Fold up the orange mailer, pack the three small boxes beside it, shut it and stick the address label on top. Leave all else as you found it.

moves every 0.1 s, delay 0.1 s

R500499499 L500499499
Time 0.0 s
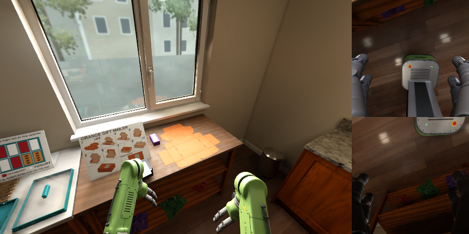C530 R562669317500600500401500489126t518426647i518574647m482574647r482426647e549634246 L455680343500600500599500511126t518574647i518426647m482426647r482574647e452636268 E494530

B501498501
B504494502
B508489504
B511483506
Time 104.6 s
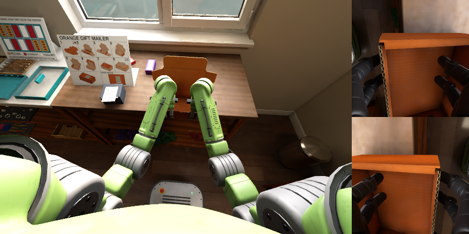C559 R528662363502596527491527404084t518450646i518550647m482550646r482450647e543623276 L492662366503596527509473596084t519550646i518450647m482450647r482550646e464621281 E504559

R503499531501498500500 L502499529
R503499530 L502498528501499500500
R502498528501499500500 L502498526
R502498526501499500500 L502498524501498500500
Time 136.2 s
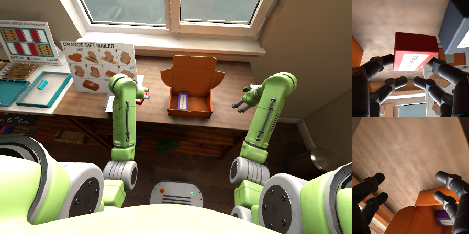C559 R585636358503588547439539431080t518452646i518548647m482548646r482452647e561621267 L455639370493579561400491501046t518530646i518468647m482488642r482512642e454628264 E504559

L548503501510490499500
L550502502507494499500
L551500504
L551500505t500488497i500519495m500499500r500501500
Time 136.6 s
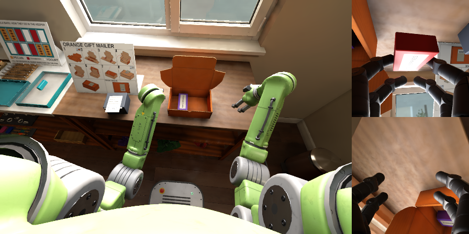C559 R585637358503588547439539431080t518452646i518548647m482548646r482452647e560621266 L475641371486571569401492488046t518530646i518468647m482487643r482513643e459629264 E504559

L551501506m500498500
L550502509t500489498i500518496r500502501
L548503511t500488497i500519495r500501500
L543503512t500487497i500521495m500502500r500499500
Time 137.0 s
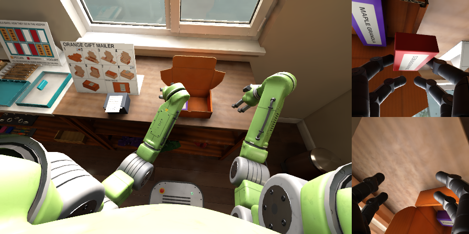C559 R585637358503588547439539431080t518452646i518548647m482548646r482452647e560621266 L498642375486571569401492488046t518530647i518468647m482486643r482515643e469626273 E504559

L535503510i500521494r500498499
L519501506m500502499
hold
L498499499i500520495m500499500r500501500
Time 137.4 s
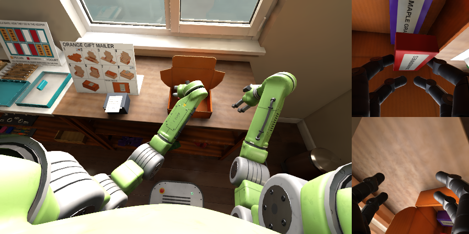C559 R585637358502588547439539431080t518452646i518548647m482548646r482452647e560621266 L510643379486571569401492488046t518530647i518468647m482488642r482513642e474624277 E504559

hold
hold
L499499499
hold
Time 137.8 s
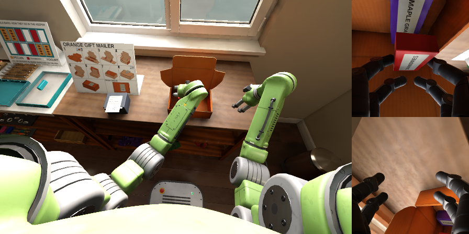C559 R585637358503588547439539431080t518452646i518548647m482548646r482452647e560621266 L510643379486571569401492488046t518530647i518468647m482487642r482514642e474624278 E504559

L499499500m500501500r500499500
hold
hold
hold
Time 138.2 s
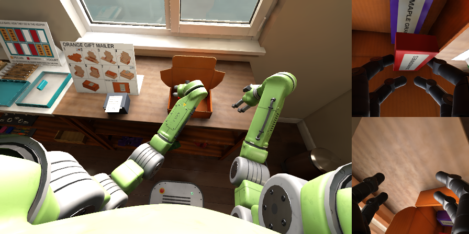C559 R585637358502588547439539431080t518452646i518548647m482548646r482452647e560621266 L510643379486571569401492488046t518530647i518468647m482487642r482513642e474624278 E504559

L500512501
L500523503i500519495m500499500r500501500
L500522503
L500515501t500488497m500498500
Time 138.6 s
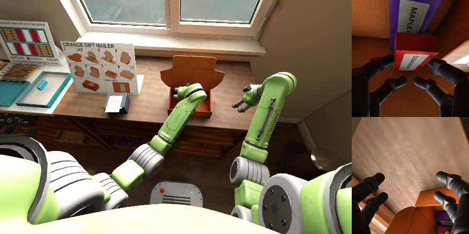C559 R585637358502588547439539431080t518452646i518548647m482548646r482452647e560621266 L510650380486571569401492488046t518530647i518468647m482487642r482514642e474625277 E504559

L499511500
L499509499t500487497i500520495m500500501
Lt500486497i500522494m500502500r500498500
Lt500489498i500517496
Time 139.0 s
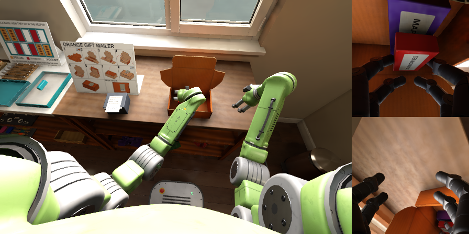C559 R585637358502588547439539431080t518452646i518548647m482548646r482452647e560621266 L510654381486571569401492488046t518530647i518468647m482486643r482514642e473626277 E504559

L500499499t500496499i500506499m500500499r500499500
Lt500501500i500499500m500498500r500502500
Lt500501500i500499500m500497500r500503500
Lt500502500i500498500m500496500r500504500
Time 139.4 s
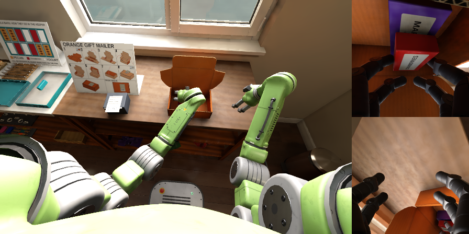C559 R585637358502588547439539431080t518452646i518548647m482548646r482452647e560621266 L510654381486571569401492488050t518532647i518466647m482486642r482514642e474626277 E504559

Lt500502500i500498500m500496500r500504500
Lt500506500i500495500m500491502r500509502
L499499499500499500500t500509500i500491500m500480503r500520503
Lt500506500i500494500m500481504r500519504
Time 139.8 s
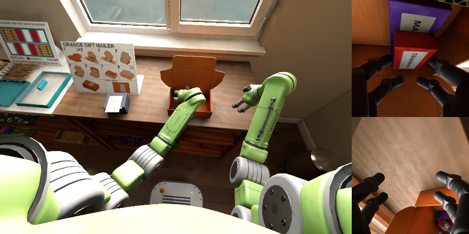C559 R585637358502588547439539431080t518452646i518548647m482548646r482452647e560621266 L510654381486571569401492488060t518538647i518462647m482476644r482524644e474626277 E504559

L499500499t500502500i500498500m500485502r500515502
Lm500492501r500508501
hold
hold
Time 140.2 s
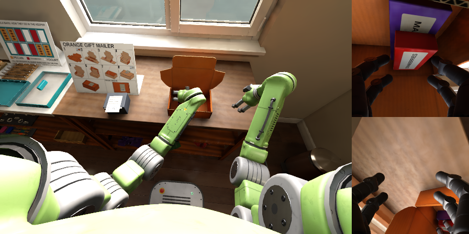C559 R585637358502588547439539431080t518452646i518548647m482548646r482452647e560621266 L510654381486571569401492488065t518540647i518460647m482461647r482539646e474626277 E504559

hold
R508494496501503499500t500505500i500495500m500495500r500505500 L500486496
R518488493502506499500t500504500i500494500m500494500r500506500 L500473491
R526484490503508499500t500502500i500498500m500498500r500502500 L498468485
R530482489503509499500t500502500i500498500m500498500r500502500 L494469480
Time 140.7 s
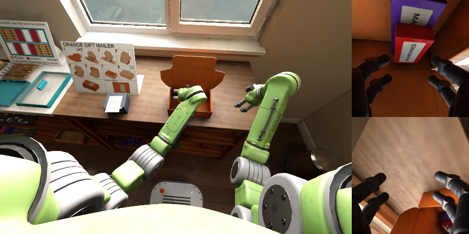C559 R590634356506587548436540435072t518456646i518544647m482544646r482457647e561620265 L510647378486571569401492488064t518540647i518460647m482461647r482539647e474625276 E504559

R532481488504510498500 L486471472499502500500
R532481489504511498500i500499500m500499500r500501500 L478474467498504500500
R531480489504511498500 L470480470497509501500
R532480489503511498500 L466486477495514502500e478504482
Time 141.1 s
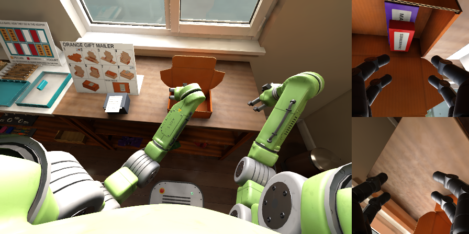C559 R605626352515584552427545448070t518457646i518543647m482543646r482457647e565618265 L504635367490572569401493493064t518540647i518460647m482461647r482539647e466625268 E504559

R532481489503511498500 L465491484493516502500e480504488
R532480489504510498500 L467494488493517502500
R533481489504510498500 L468495490493517502500
R533481489503511498500 L469495490494517502500
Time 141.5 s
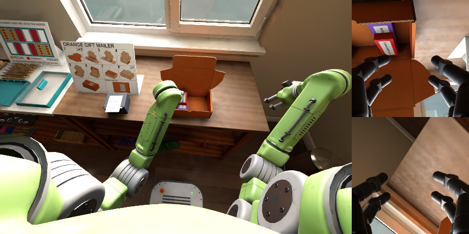C559 R620617348525581553421549462070t518457646i518543647m482543646r482457647e570615266 L490632360504578563402490518064t518540647i518460647m482461647r482539647e459626263 E504559

R532481489503511497500 L469496490494517502500
R530481489503510497500 L468496490493518502500
R527483490503509498500 L469495491493517502500
R521486492503507499500 L472496491494516501500
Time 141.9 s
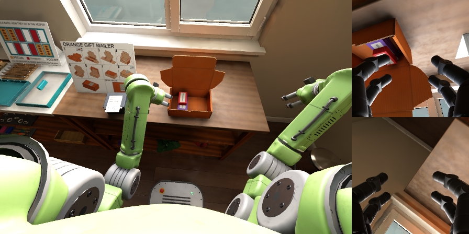C559 R634610344535578552418552476070t518457646i518543647m482543646r482457647e575612268 L477630356517583552411491544064t518540647i518460647m482461647r482539647e454623262 E504559

R512492495502504499500 L482497494496510501500
hold
hold
L500500499
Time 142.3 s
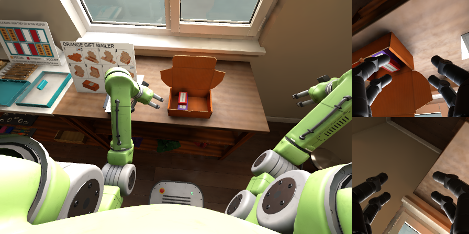C559 R639607342538577552417553482070t518457646i518543647m482543646r482457647e576611268 L472629354522586546417492555064t518540647i518460647m482461647r482539647e453621263 E504559

hold
hold
hold
L500501499
hold
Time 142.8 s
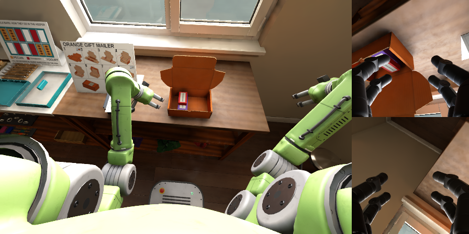C559 R639607342538577552418554482070t518457646i518543647m482543646r482457647e576611268 L472629354522586546417492555064t518540647i518460647m482461647r482539647e453621263 E504559

hold
R499499499 L499499499
hold
E507498
E530494
E563487
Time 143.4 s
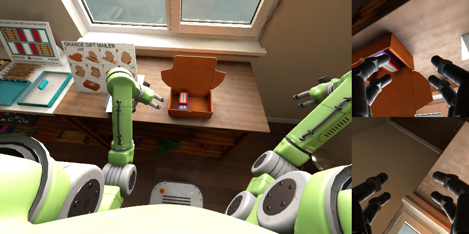C558 R642607337540577550417554485070t518457646i518543647m482543646r482457647e577611266 L476630354524586545419492558064t518540647i518460647m482461647r482539647e454621264 E506558

E597480
E621475
E631473
E624475
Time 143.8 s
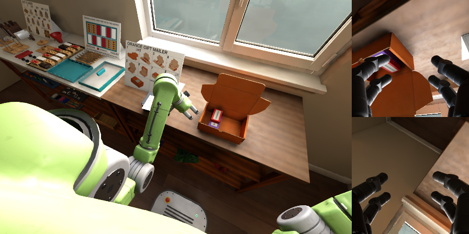C553 R674609262558577527419554523070t518457646i518543647m482543646r482457647e584613227 L533631351541586530453492588064t518540647i518460647m482461647r482539647e473623280 E533553

E602479
E568486
hold
hold
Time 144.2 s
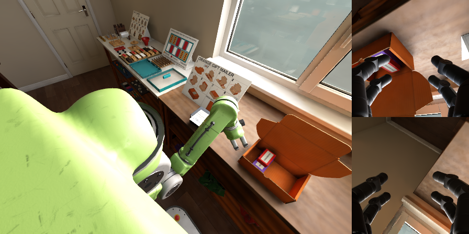C549 R674610198564577505432554550070t518457646i518543647m482543646r482457647e577614197 L573633331549586513487492599064t518540647i518460647m482461647r482539647e492625286 E554549

hold
hold
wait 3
R499496500e501498501 L499497500e501498501
R499490500e501492501 L499491500e501492501
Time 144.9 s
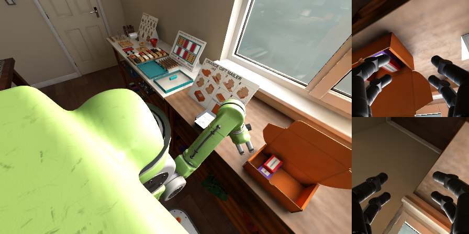C548 R673610195564577504433554551070t518457646i518543647m482543646r482457647e576614195 L574633330549586513488492599064t518540647i518460647m482461647r482539647e493624286 E554549

R499483500e502485500 L499483500e501485501
R498477500e502480500 L498477500e502480501
R498476500e502478500 L498476500e501479501
R498476500e501478501 L498477500e501479501
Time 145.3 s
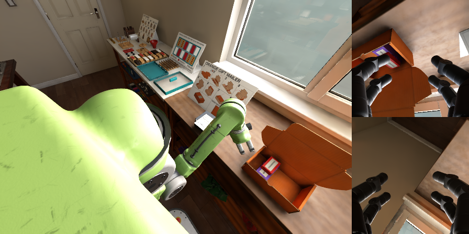C548 R673609195564576504433554551070t518457646i518543647m482543646r482457647e577613195 L574631330549586513488492599064t518540647i518460647m482461647r482539647e494623286 E554549

R499479500e501479501 L499479500e500480500
R499480500e500480501 L499480500e500480500
R499479500e500480500 L499480500e500480500
R498478500e501479500 L499479500e500480500
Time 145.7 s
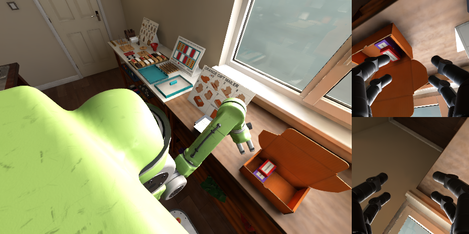C548 R673609195564577504433554551070t518457646i518543647m482543646r482457647e577613195 L574631330549586513488492599064t518540647i518460647m482461647r482539647e494623287 E554549

R498479500e500480500 L499480500e500480500
R498480500e500481501 L498480500e500481500
R499482500e500482501 L498482500e500482500
R499487500e498485501 L499487500e498485499
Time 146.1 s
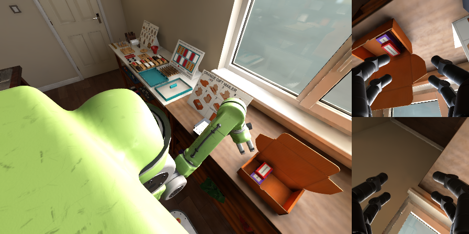C548 R673609195564577504433554551070t518457646i518543647m482543646r482457647e577613195 L574631330549586513488492599064t518540647i518460647m482461647r482539647e494623286 E554549

hold
hold
hold
hold
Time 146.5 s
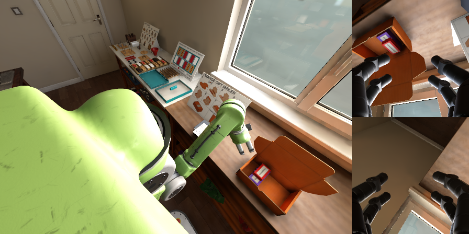C548 R673610195564577504433554551070t518457646i518543647m482543646r482457647e576614195 L575632330549586513488492599064t518540647i518460647m482461647r482539647e493624286 E554549

hold
hold
B502501505
L498499500 B504503512
B507505520
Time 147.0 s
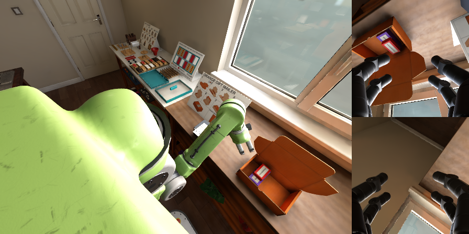C548 R673610195564576504433554552070t518457646i518543647m482543646r482457647e577614197 L575632330549586513488492599064t518540647i518460647m482461647r482539647e493624287 E554549

B509506528
B511508535
B513510543
B516512550
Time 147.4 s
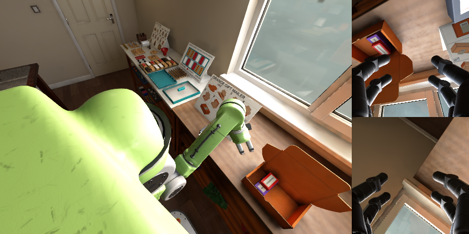C548 R673610195564577504433553551070t518457646i518543647m482543646r482457647e577614199 L574632331549586513488492599064t518540647i518460647m482461647r482539647e492624288 E554549

B518514556
B519516561
B520517566
B522517571
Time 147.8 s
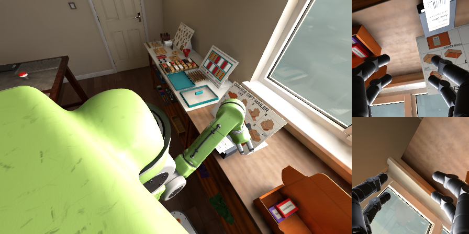C548 R673610195564577504433553551070t518457646i518543647m482543646r482457647e577614200 L574632331549586513488492599064t518540647i518460647m482461647r482539647e492624288 E554549

B523518576
B524520579
B525521581
B525521583
